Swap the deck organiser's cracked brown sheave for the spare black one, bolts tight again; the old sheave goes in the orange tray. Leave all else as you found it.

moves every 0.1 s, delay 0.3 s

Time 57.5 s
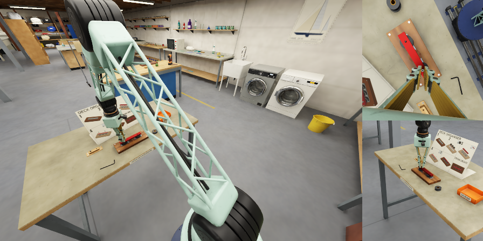C538 R388673416500600500515500401008e444500361

R500500500500460500500
R500500500500461500500
R500500500500461500500
R500500501500461500500
R500500501500461500500
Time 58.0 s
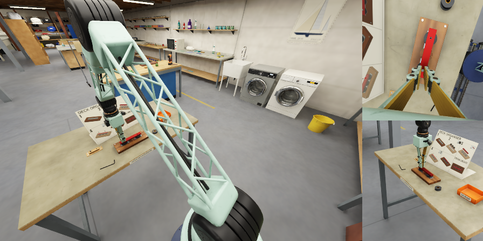C538 R388673416500600500579500439008e444500361

R500500500500461500500
R500500500500466501500
R500500500500476501500
R500500501500486500510
R500500501500494499508
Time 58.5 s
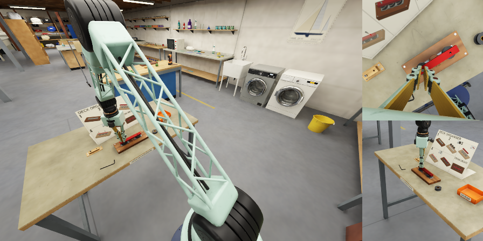C538 R388673416500600500600500509008e444500361

hold
R500500500
hold
hold
R500500500501508500500
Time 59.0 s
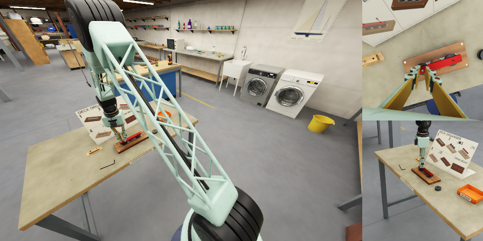C538 R388673416500600499596500527017e444500362

R500500500501524500500
R500500500500536500500
R500500500500540500500
R500500500500540500500
R500500500500539500500
R500500500500539500500
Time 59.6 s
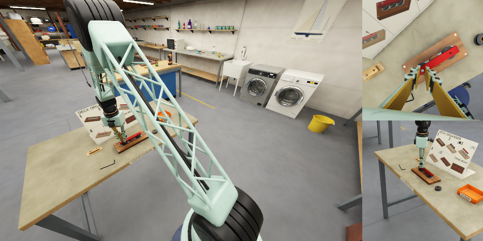C538 R388673416500600500600500496017e444499361

R500500500500539500500
R500500500500539500500
R500500500500540500500
R500500500500540500500
R500500500500539500500
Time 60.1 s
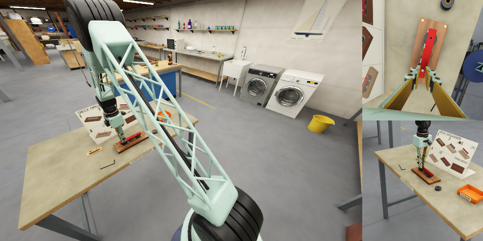C538 R388673416500600500569500428017e444499361

R500500500500539500500
R500500500500540500500
R500500500500540500500
R500500500500539500500
R500500500500539500500
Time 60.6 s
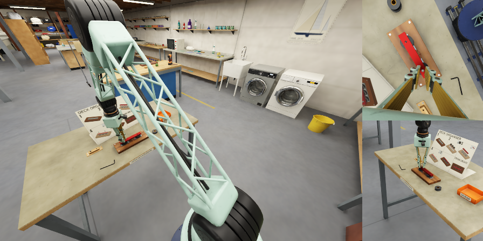C538 R388673416500600500500500400017e444499361

R500500500500539500500
R499500500500539500500
R500500500500539500500
R500500500500539500500
R500500500500540500500
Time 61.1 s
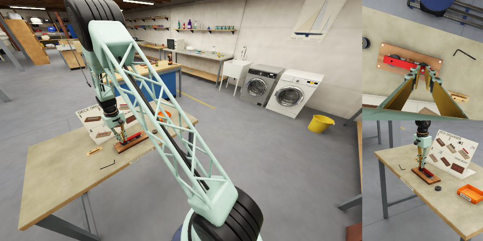C538 R388673416500600500431500428017e444499361

R500500500500539500500
R500500500500539500500
R500500500500539500500
R500500500500540500500
R500500500500540500500
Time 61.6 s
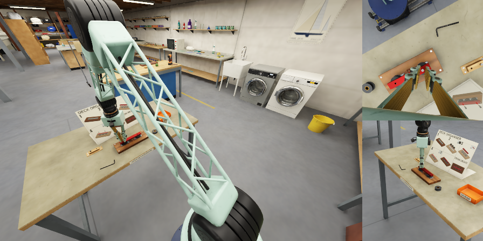C538 R388673416500600500400500496017e444499361

R500500500500539500500
R500500500500539500500
R500500500500539500500
R500500500500539500500
R500500500500539500500
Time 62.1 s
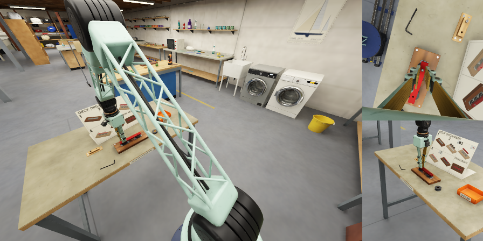C538 R388673416500600500425500566017e444500361

R500500500500540500500
R500500500500539500500
R500500499500530500500
R500500499500519500500
R500500500500510500500
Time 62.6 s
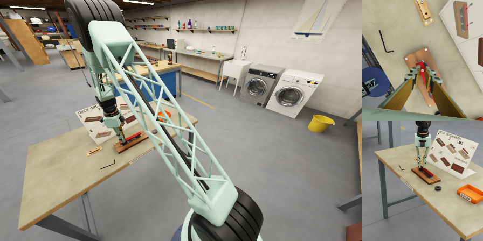C538 R388673416500600500492500600017e444500362

hold
hold
R500500500500499500483
hold
hold
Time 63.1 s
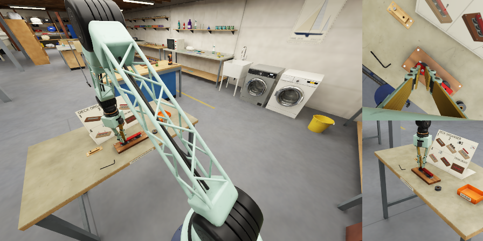C538 R388673416500600500525500597017e444500362

hold
hold
hold
R500500500500483500500
R500500500500466500500
R500500500500461500500
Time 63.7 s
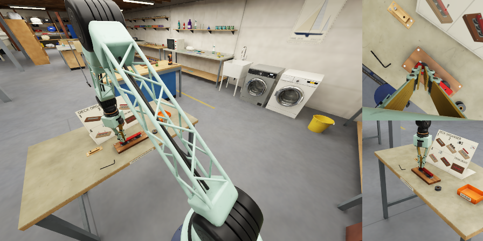C538 R388673416500600499525500597008e444500362

R500500500500461500500
R500500500500461500500
R500500500500461500500
R500500500500461500500
R500500500500461501500
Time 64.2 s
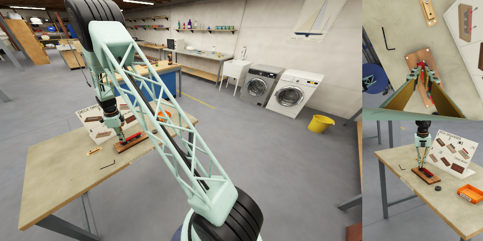C538 R388673416500600500469500595008e444500362

R500500500500460500500
R500500500500460500500
R500500500500461499500
R500500500500461500500
R500500500500461500500
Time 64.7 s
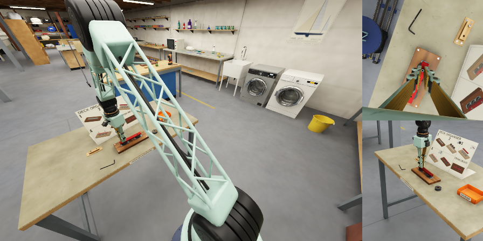C538 R388673416499600500412500547008e444499361

R500500500500461501500
R500500500500461500500
R500500500500461500500
R500500500500460500500
R500500500500460500500
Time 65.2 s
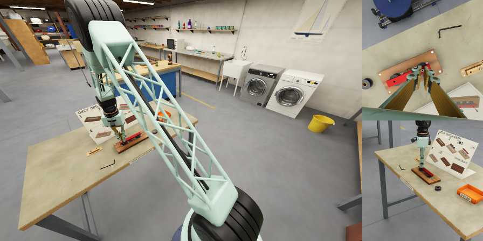C538 R388673416500600500404500474008e444499362

R500500500501461500500
R500500500501461500500
R500500500500461500500
R500500500499460500500
R500500500500461500500
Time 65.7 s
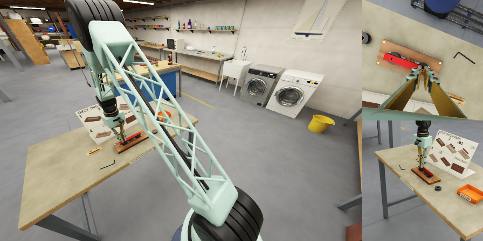C538 R388673416500600500449500414008e444499361

R500500500501461500500
R500500500501461500500
R500500500499461500500
R500500500499460500500
R500500500500461500500
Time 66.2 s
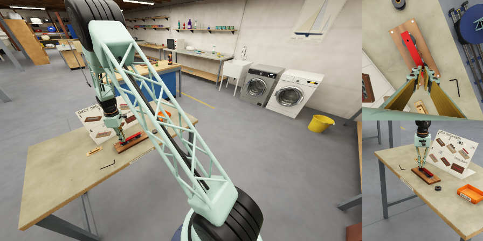C538 R388673416500600500522500403008e444499361

R500500500501460500500
R500500500501460500500
R500500500500461501500
R500500500500461500500
R500500500500461500500
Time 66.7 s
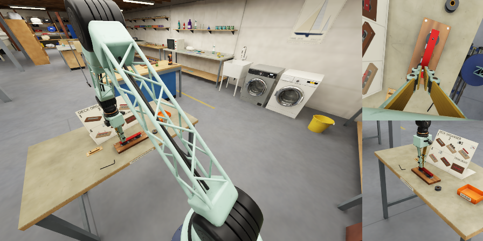C538 R388673416500600500584500445007e444499361

R500500500500466499500
R500500500500476500500
R500500500500486500510
R500500500500495500509
hold
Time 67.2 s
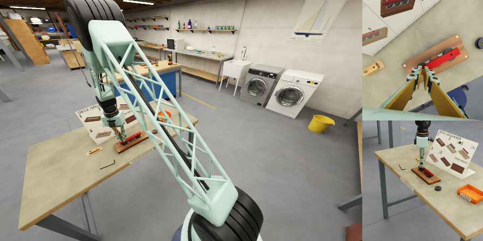C538 R388673416500600500599500515007e444499361

hold
R500500500500508500500
R500500500500524500500
R500500500500536500500
R500500500500539500500
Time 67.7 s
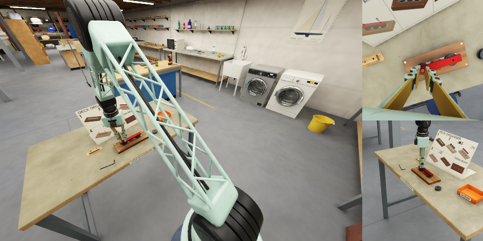C538 R388673416500600500596500527017e444499361

R500500500500539500500
R500500500500540500500
R500500500500540500500
R500500500500539500500
R500500500500539500500
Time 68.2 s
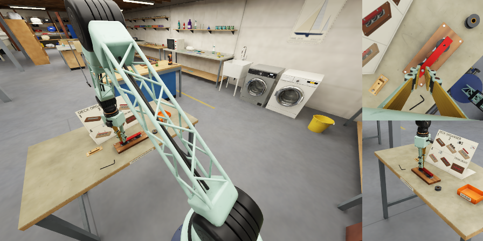C538 R388673416500600500594500466017e444499361

R500500500500539500500
R500500500500540500500
R500500500500540500500
R500500500500539500500
R500500500500539500500
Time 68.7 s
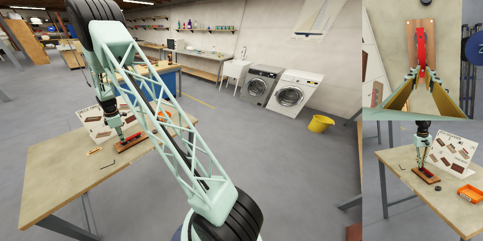C538 R388673416500600500544500410017e444499361

R500500500500539500500
R500500500500539500500
R500500500500539500500
R500500500500539500500
R500500500500540500500
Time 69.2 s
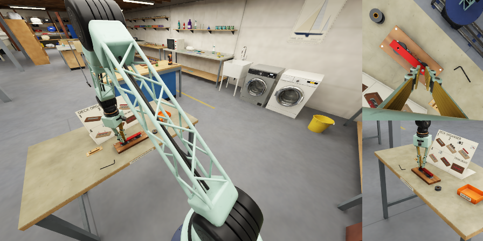C538 R388673416500600500470500405017e444499361

R500500500499540500500
R500500500499539500500
R500500500500539500500
R500500500500540500500
R500500500500539500500
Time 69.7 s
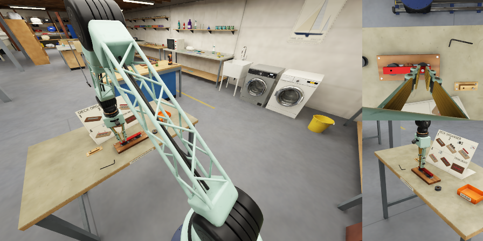C538 R388673416500600500412500452017e444499361

R500500500500539500500
R500500500500539500500
R500500500500539500500
R500500500500540500500
R500500500500540500500
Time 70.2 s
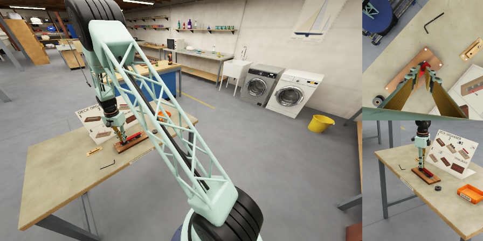C538 R388673416500600500403500526017e444499361

R500500500500539500500
R499500500500539500500
R500500500500539500500
R500500500500539500500
R500500500499539500500
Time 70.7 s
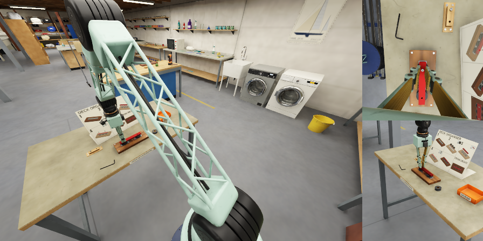C538 R388673416500600500448500586017e444499361

R500500500500531500500
R500500500500519500500
R500500499500509500500
hold
R500500500500500500500
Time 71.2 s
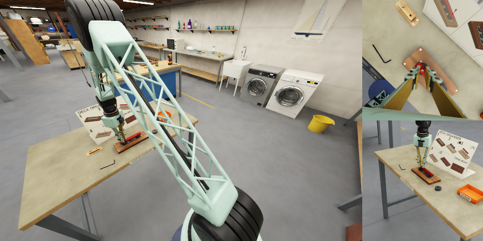C538 R388673416500600500517500599017e444499361

R500500500500500500483
hold
hold
hold
hold
hold
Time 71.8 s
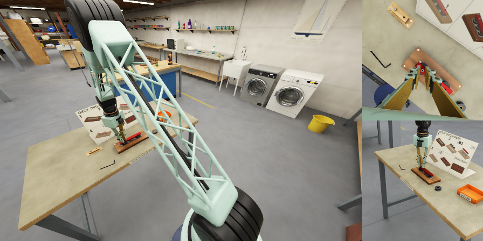C538 R388673416500600500525500597011e444499361

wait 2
R500500500500483500500
R500500500500466500500
R500500500500460500500
R500500500500461500500
R500500500500461500500
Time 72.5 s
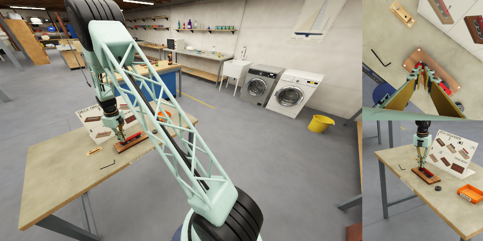C538 R388673416500600500515500599007e444499361

R500500500500460500500
R500500500500461500500
R500500500500461500500
R500500500500461500500
R500500500500460500500
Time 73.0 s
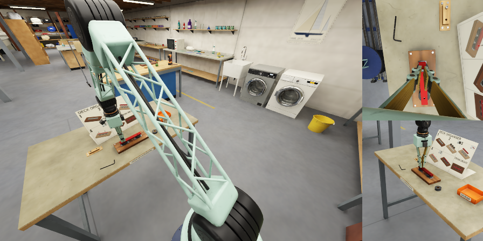C538 R388673416500600500442500582007e444499361

R500500500500460500500
R500500500500461500500
R500500500500461500500
R500500500500461500500
R500500500500460500500
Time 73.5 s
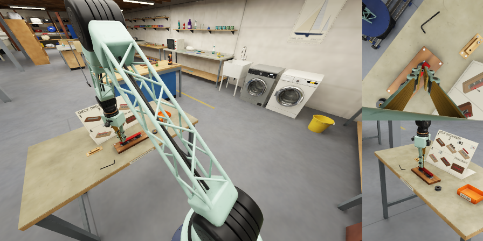C538 R388673416500600500402500519007e444499361

R500500500500461500500
R500500500500461500500
R500500500500461500500
R500500500500461500500
R500500500500461500500
